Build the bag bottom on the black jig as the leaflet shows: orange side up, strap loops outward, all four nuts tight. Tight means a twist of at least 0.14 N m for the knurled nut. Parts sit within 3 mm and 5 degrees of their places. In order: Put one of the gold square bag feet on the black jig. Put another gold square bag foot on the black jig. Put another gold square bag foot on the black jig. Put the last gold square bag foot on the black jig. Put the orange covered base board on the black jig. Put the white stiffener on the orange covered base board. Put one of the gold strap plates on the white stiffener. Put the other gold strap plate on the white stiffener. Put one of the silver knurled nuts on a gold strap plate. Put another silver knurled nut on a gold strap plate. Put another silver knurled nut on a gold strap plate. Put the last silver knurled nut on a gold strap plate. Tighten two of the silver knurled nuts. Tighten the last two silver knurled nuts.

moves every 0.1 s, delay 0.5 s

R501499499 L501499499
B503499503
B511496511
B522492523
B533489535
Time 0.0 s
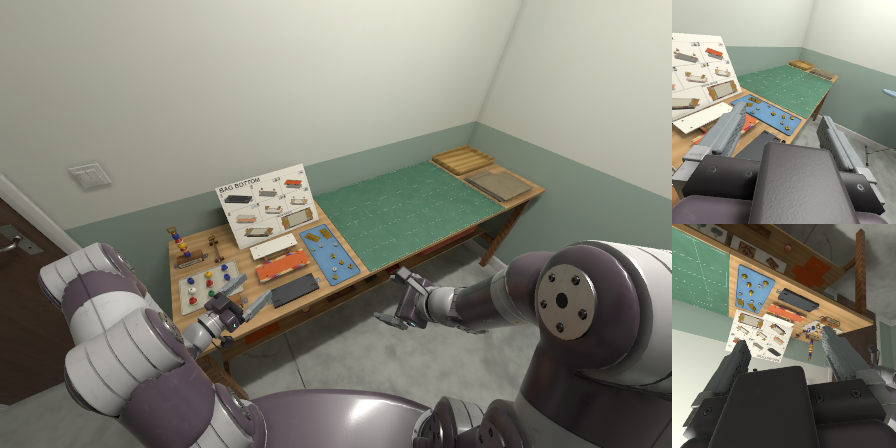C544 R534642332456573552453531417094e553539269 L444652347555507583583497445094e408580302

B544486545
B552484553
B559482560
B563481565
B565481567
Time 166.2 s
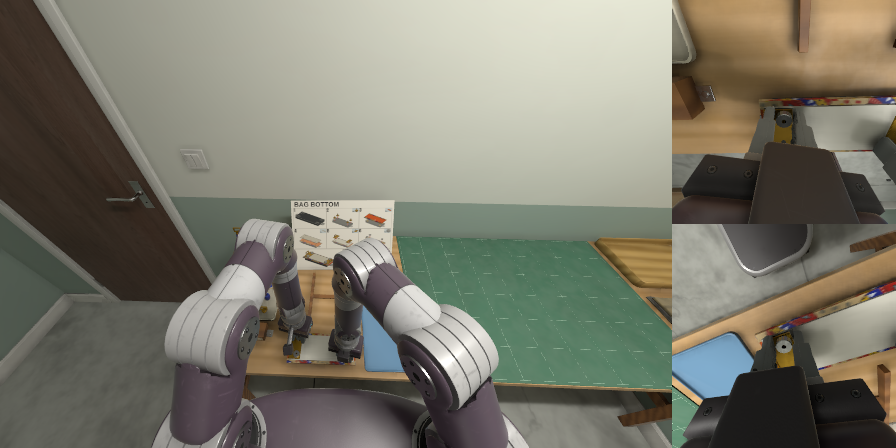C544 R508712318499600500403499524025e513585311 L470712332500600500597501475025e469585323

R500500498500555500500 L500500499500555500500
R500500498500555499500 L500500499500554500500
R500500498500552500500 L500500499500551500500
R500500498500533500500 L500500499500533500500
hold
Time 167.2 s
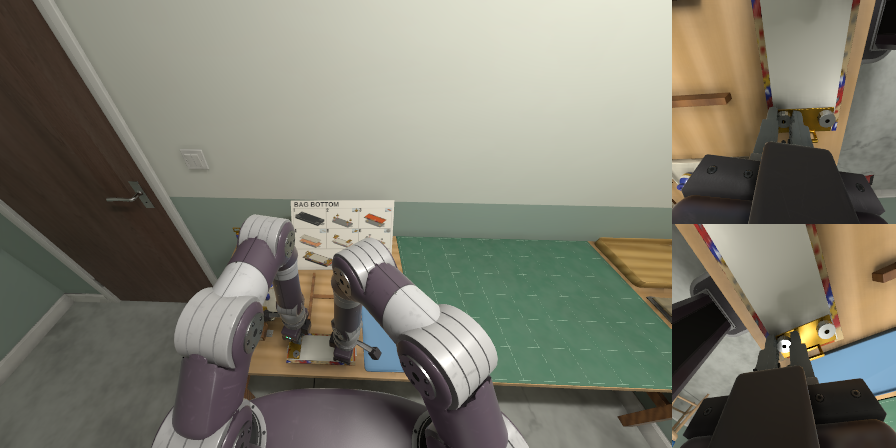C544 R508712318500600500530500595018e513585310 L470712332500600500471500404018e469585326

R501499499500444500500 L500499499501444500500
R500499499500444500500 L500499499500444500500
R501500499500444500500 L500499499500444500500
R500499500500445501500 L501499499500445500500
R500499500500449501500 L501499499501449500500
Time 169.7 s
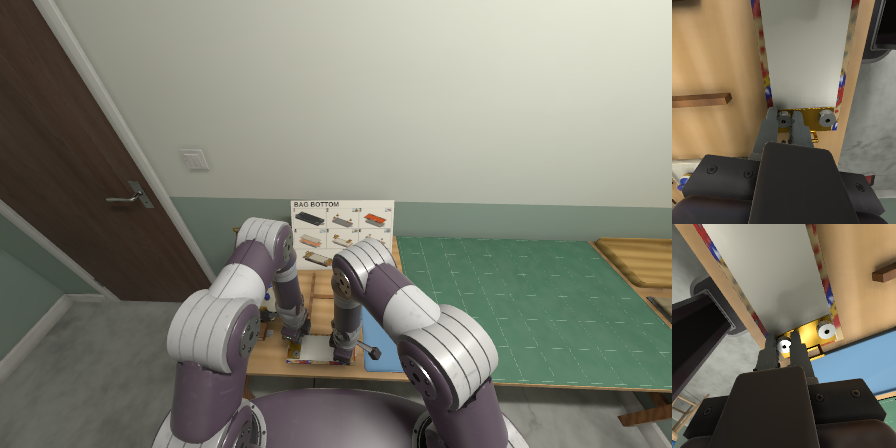C544 R508712318500600500530500595018e513585311 L470711332500600500470500405019e469585326

R501500498500455501507 L500499499500455500506
R501499498500445501500 L500500499501445500500
R501499499500444500500 L500500499501444500500
R500500499501444500500 L501499499500444500500
R500500499501445500500 L501499499500445500500
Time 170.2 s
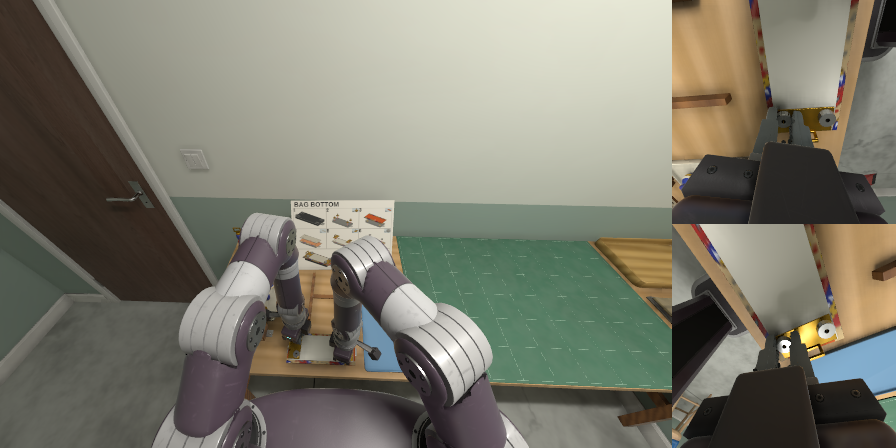C544 R508712318500600500519500598025e513585311 L470712332499600500481500402029e470584327

R500499500500445501500 L500499499500445500500
R501499500500448500500 L500499499501449500500
R501499499500467500500 L500499500501467500500
R500499499500488500500 L500499499500488500500
hold
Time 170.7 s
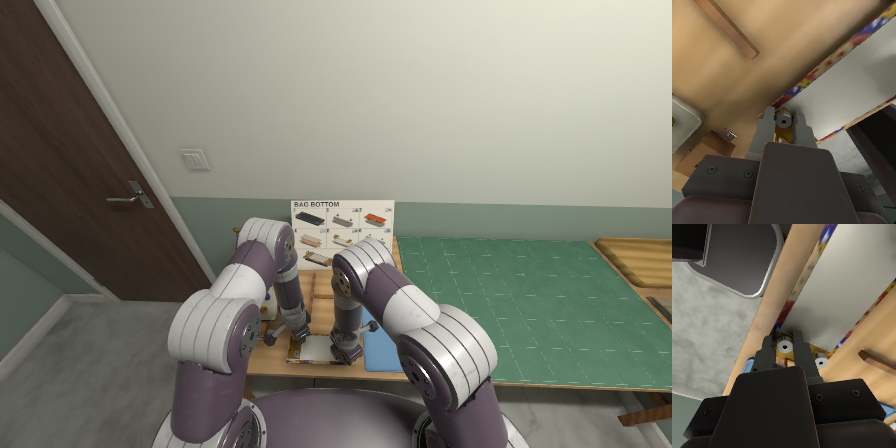C544 R508712318500600500427500568025e513585310 L470712332499600500573500432025e469585324

hold
R500499500501523500485 L501500499500523500485
R500499500501545500500 L501500498500545500500
R500499499500555500500 L500499498500555500500
R500499499500555500500 L500499499499556500500
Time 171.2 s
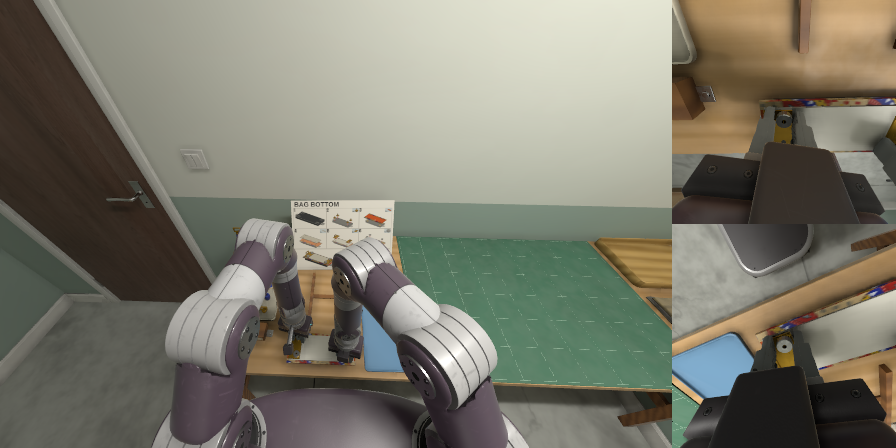C544 R508712318500600499403500525025e513585311 L470711333500600500597501475025e469585324

R500499499500555500500 L500499499499556500500
R500499499500556500500 L500499499500556500500
R500499498500556500500 L500499499500555500500
R500499498500551500500 L500499499500551500500
R500499498500532500500 L500499499500533500500
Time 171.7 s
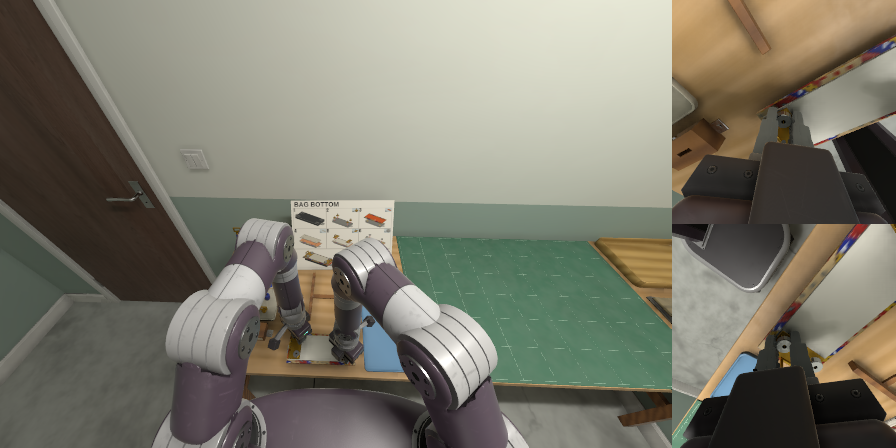C544 R508712318500600500443500582018e513585311 L470712332499600500557500418019e469585324

R500499498500513500500
hold
R500499499 L500499499500500500500
hold
hold
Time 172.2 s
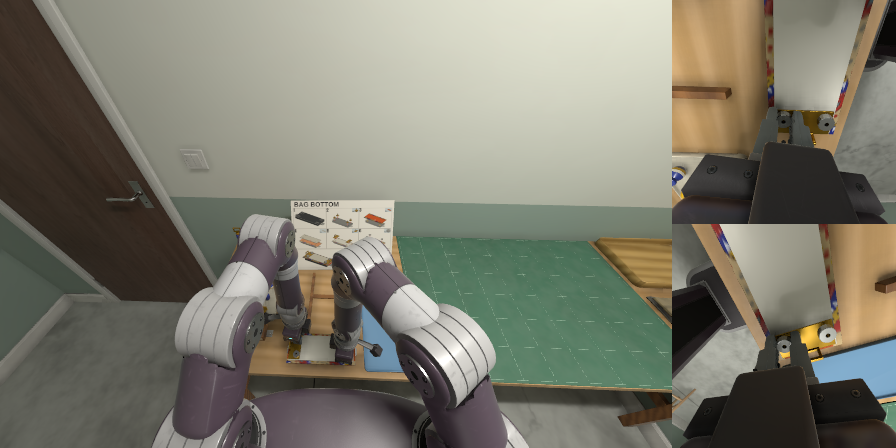C544 R508712318499600500527500596018e513585311 L470712332500600500472500404019e469585326

hold
hold
R500499499500500500510 L500499499500478500510
R500499499500496500507 L500499499500455500506
R500500499500477500500 L500499499501445500500
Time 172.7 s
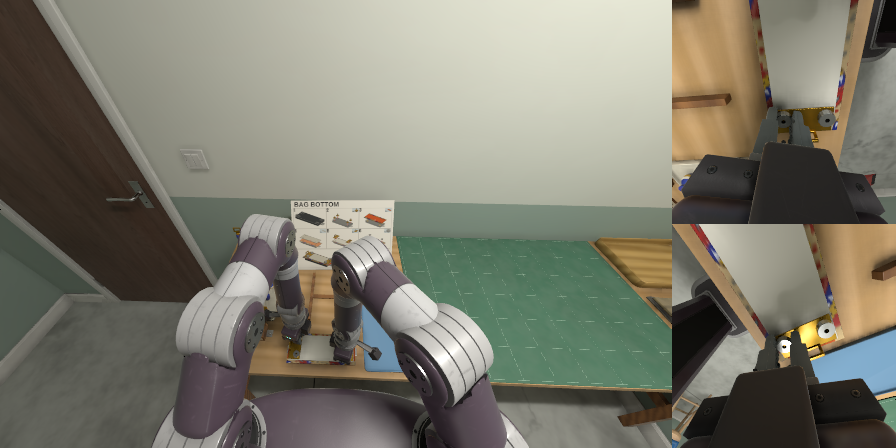C544 R508712318500600500530500595018e513585312 L470712332500600500471500404019e469585327

R500500499501456500500 L500499499501445500500
R501499498500445501500 L500499499500445500500
R501499499500442501500 L500499499500445500500
R501500499500443500500 L500500499500445500500
R500499500501447500500 L500500499500448500500
R500499499500466500500 L500499499500467500500
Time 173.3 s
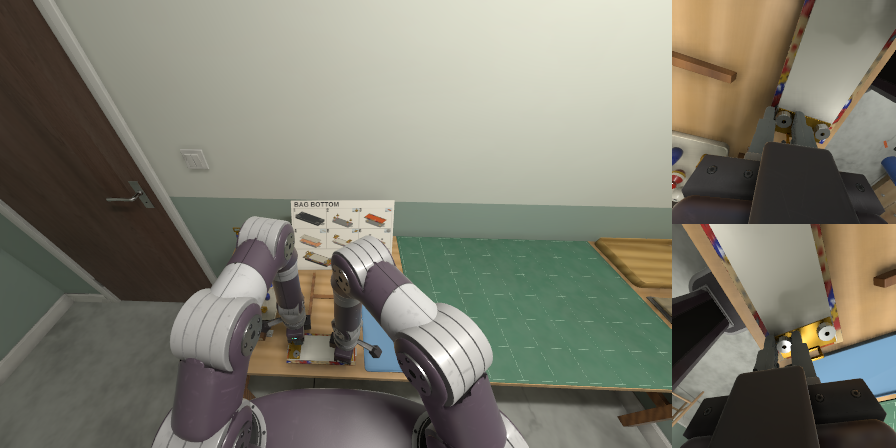C544 R508712318500600500508500600025e513585311 L470712332500600500531500405025e469585324

R501499499500487500500 L501499499500488500500
hold
hold
R500499499 L500499498500523500485
L500499499500545500500
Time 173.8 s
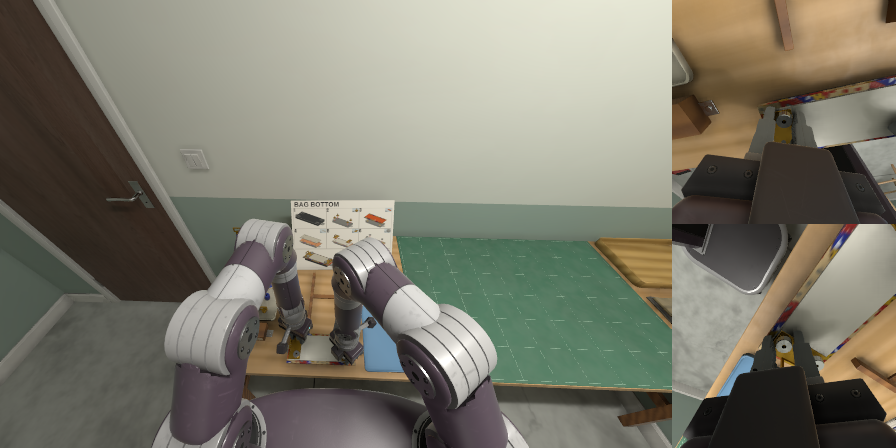C544 R508712318499600500421499561025e513585311 L470712332500600500596500471025e469585324

L500499499500555500500
L500499499500556500500
L500499499500556500500
L500499499500493500500
hold
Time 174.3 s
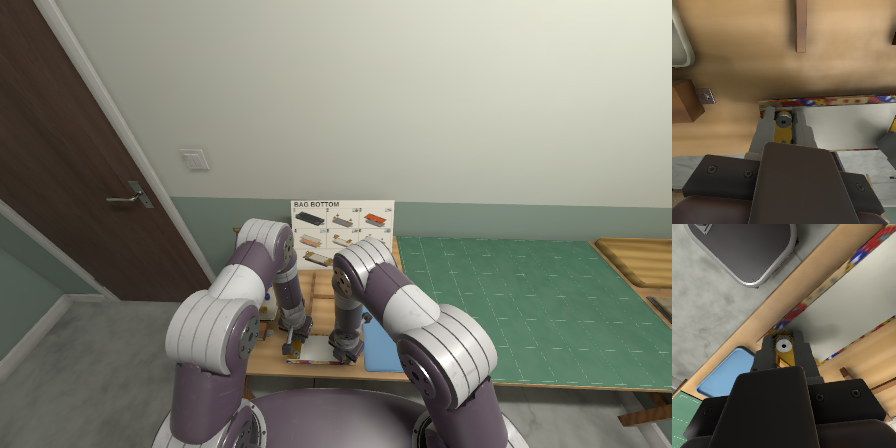C544 R508712318500600500418500558025e513585311 L470712332500600500590500456019e469585324

hold
hold
hold
L500499499500499500510
L500499499500499500507
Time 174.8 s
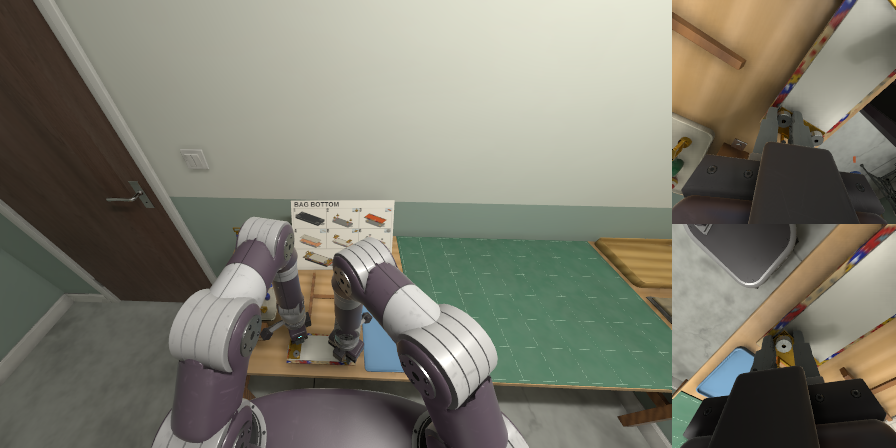C544 R508712318500600500418500558025e513585311 L470712332500600500559500420018e469585324

hold
hold
L501500499500499500500
L501500499501486500500
L500499499501473500500
L500499499500477500500
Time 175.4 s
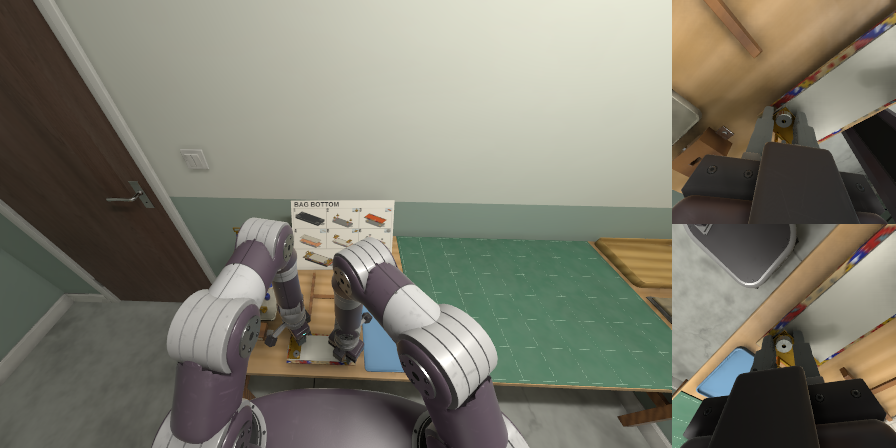C544 R508712318500600500418500558025e513585311 L470711332500600500562500422025e469585324

L500499499500490500500
hold
hold
R500499499500500500484
hold
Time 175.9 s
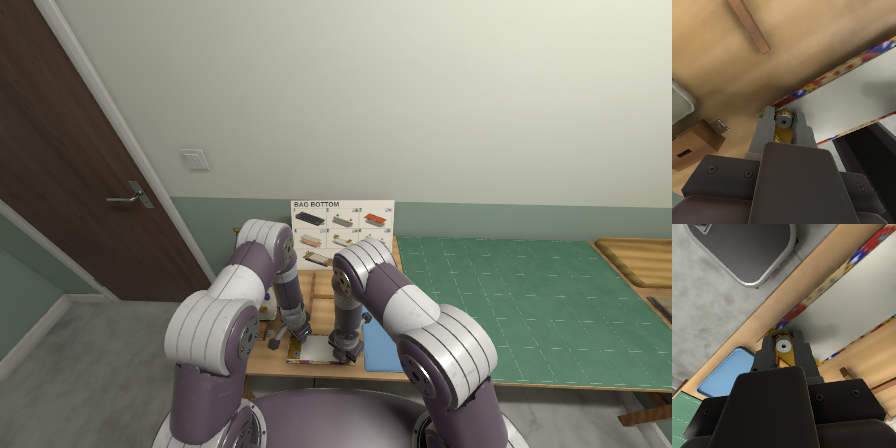C544 R508712318500600500418500558025e513585311 L470712332500600500579500439025e469585324

hold
hold
R500499499500502500500
R500499499500521500500
R500500499500543500500
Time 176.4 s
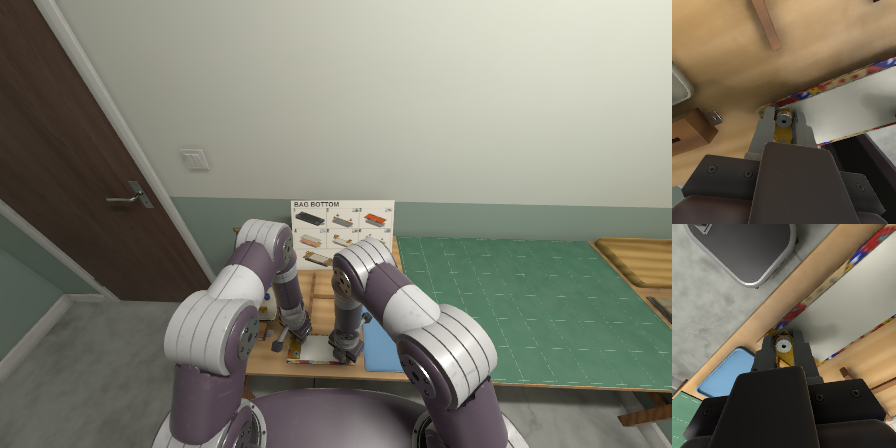C544 R508712318500600500418500558019e513585311 L470712332500600500582500442025e469585323

R500500499500554500500
R500499499500556500500
R500499499500500500500
hold
hold
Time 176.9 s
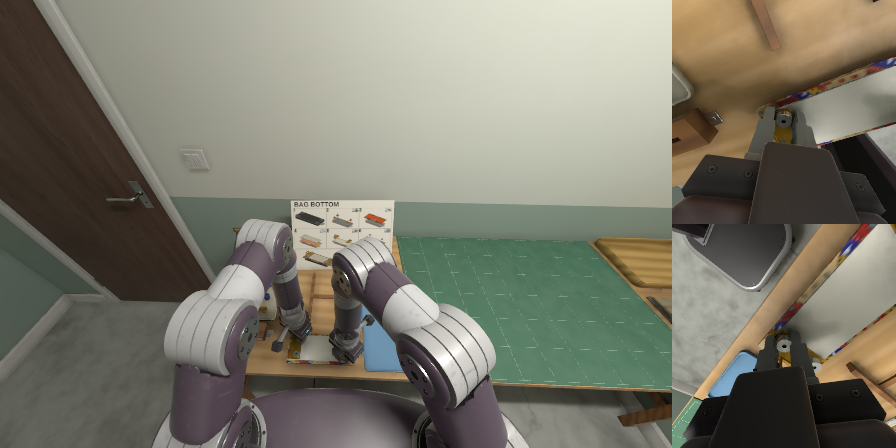C544 R508712318500600500439500579018e513585311 L470712332500600500582500442025e469585324

hold
hold
L500499499500500500484
hold
hold
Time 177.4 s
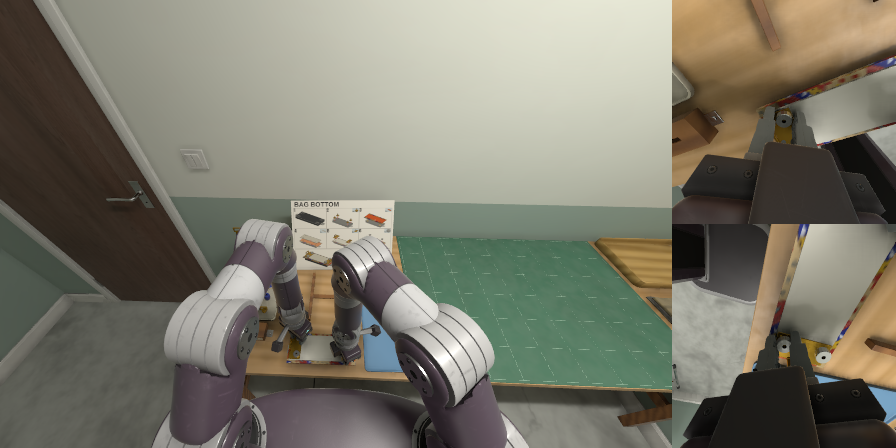C544 R508712318499600499457500590018e513585311 L470712332500600500582500442025e469585324

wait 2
L500499499500514500500
L500499499500536500500
L500499499500552500500
L500499499500557500500
L500500499500547500500
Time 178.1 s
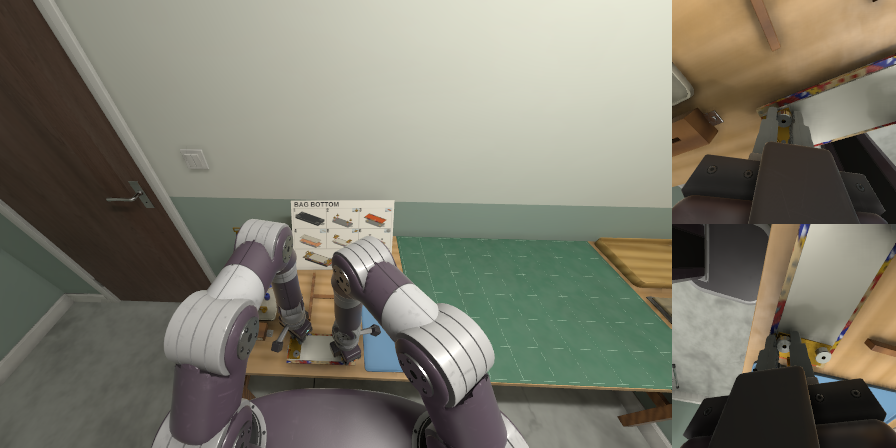C544 R508712318499600499456500590018e513585311 L470712332500600500582500442019e469585323

L500500499500533500500
L500499499500489500500
hold
hold
hold
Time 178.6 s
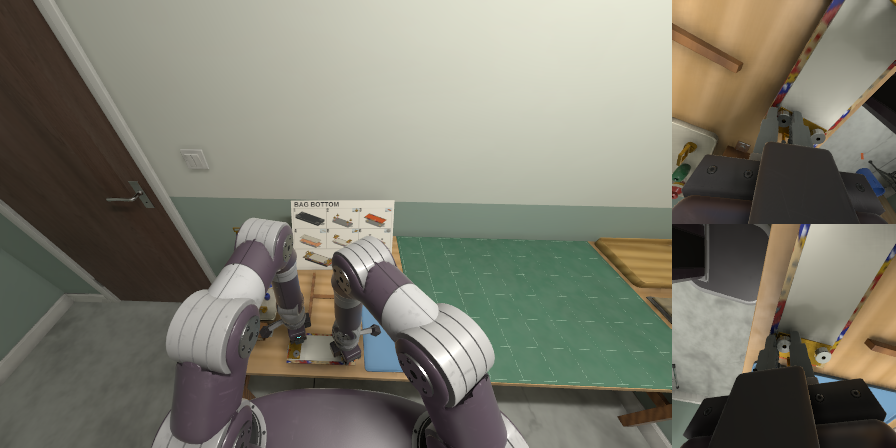C544 R508712318499600499456500590018e513585311 L470711332500600500515500401018e469585324

hold
R500499499500521500500 L501499499500514500500
R500499499500542500500e499500503 L501499499500529500500e499501495
R500499499500551500500 L501499499500536500500
R501499499500548499500 L500499499500535500500
R501499499500531499500 L500499499500523500500
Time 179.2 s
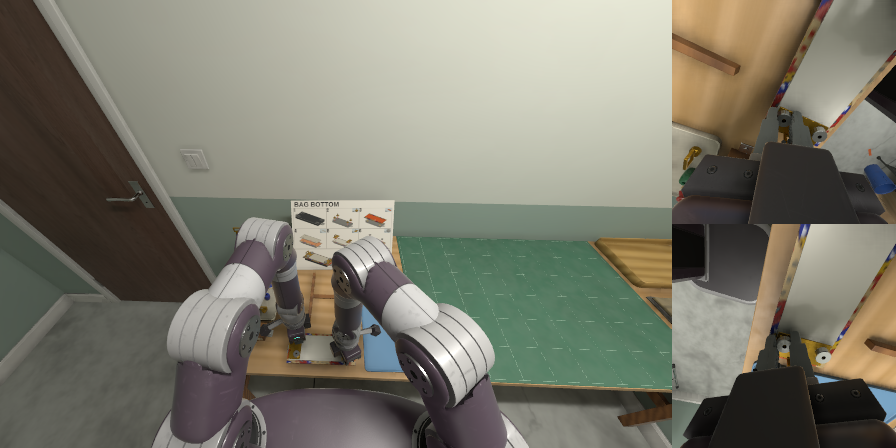C544 R508712318499600499456500590018e513585311 L470711332500600500524500403018e469585324

R501500498500512500500 L500499499500509500500
hold
hold
R501500498500500500510 L501499499500500500510
R501500498500500500506 L501499499500500500506
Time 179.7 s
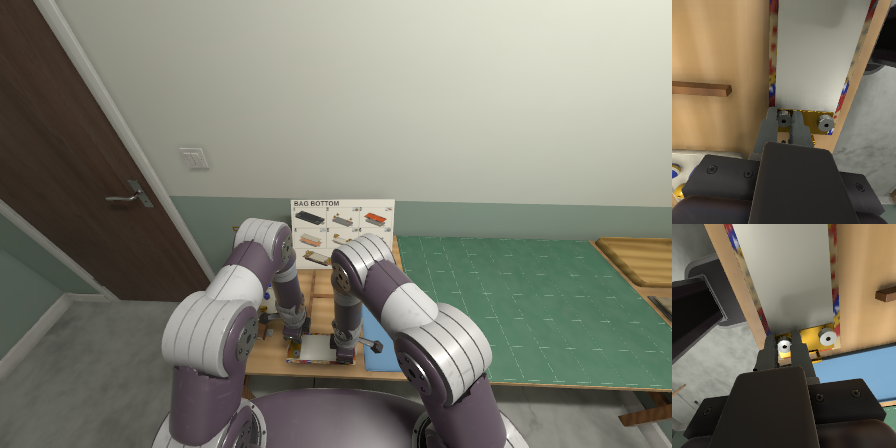C544 R508711318500600500524501597019e513584312 L470710332500600499475499403019e468584323

hold
hold
hold
R500499499
R500498499 L500498499
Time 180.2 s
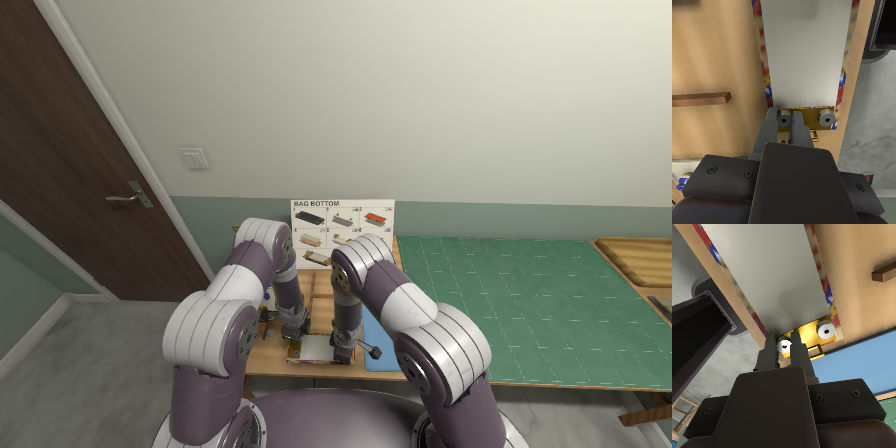C544 R508711318499600500529501596029e513584312 L470710333500600500472499404029e469584323

R501491499 L500492499
R501483500500499500500 L500485498
R501482504501495498500 L500483494500496500500
R502486508503490495500 L500485490500491500500
R503492513504485493500 L501491487500486500500
R503496515503483494500 L501497484500483500500
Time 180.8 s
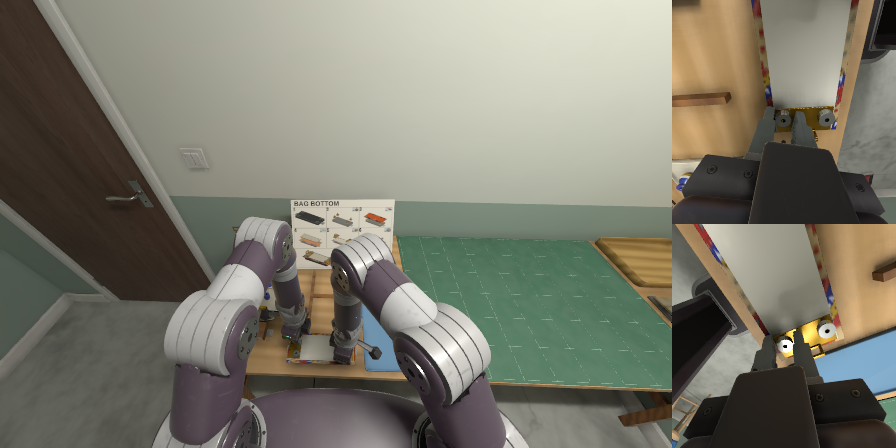C544 R508710318499600500529501596024e513583312 L470709332500600499472499404025e469583323

R502499516501482497500e502503503 L500500483500482500500e502500500
R501500516499481499500e502502510 L499500484500482500500e502500498
R500500514497482502500e501501508 L499500484500482500500e502500498
R499500511496484505500 L500500485500484500500
R499499508496488505500 L500500488500488500500
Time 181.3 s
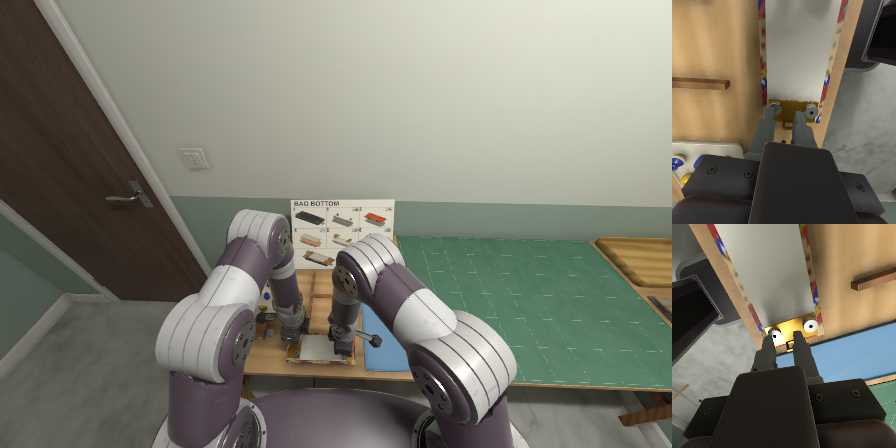C544 R509704324506600504510495599024e515579307 L470703328500600500490500400025e469577321

R500499506498492504500 L500500492500492500500
R500499503499495502500 L500499495
R500500500500498501500
R500499499 L501499499
hold
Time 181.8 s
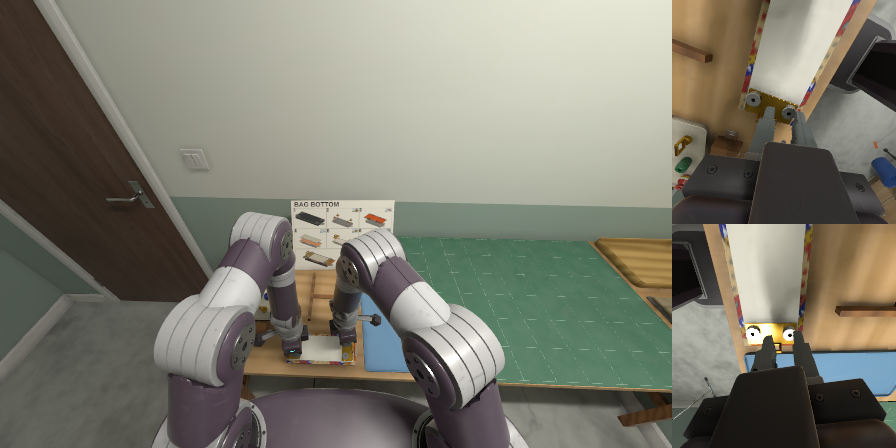C544 R509705330502600500481500598024e517580314 L470705320500600500520500402025e470578320

hold
hold
R500507500 L500507500
R500515500 L499514500
R500517500 L499516500
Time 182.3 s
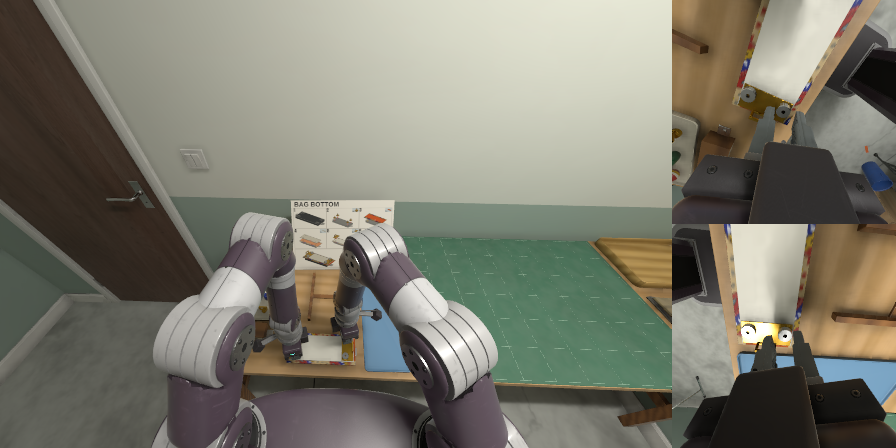C544 R509705331500600500477500597024e518580315 L470705319500600500523500403025e470578320

R500513500 L500513499
R500507498 L501507498
L501502498501499501500
hold
L500499499500500500500
hold
